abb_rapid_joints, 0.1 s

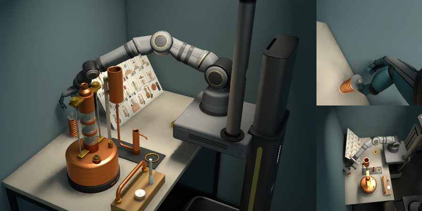R joints 1 66 40 61 -61 32 34, 651 227 886, -1 1 -100, 95 31 -1, 42, tips 12 12 104, 18 66 105, 3 66 105. Torso joints 576. Base. Camera -402 1390 1841, 40 -75 -53, -88 -47 0
MoveAbsJ [0.5,65.9,39.7,61.0,-60.8,31.8,34.0], vmax, fine, tool0;
g_MoveTo 41.6;
Set_thumb [12.5,12.2,104.3];
Set_index [17.7,66.4,105.5];
Set_middle [3.2,66.5,105.0];
Set_torso [576.1];
Set_base [0.0,0.0,0.0];

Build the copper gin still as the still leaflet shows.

MoveAbsJ [0.4,66.0,39.4,61.1,-61.0,31.6,34.4], vmax, fine, tool0;
g_MoveTo 41.5;
Set_thumb [12.7,12.3,104.4];
Set_index [17.7,66.3,105.5];
Set_middle [3.2,66.6,105.1];
Set_base [0.1,0.0,0.0];
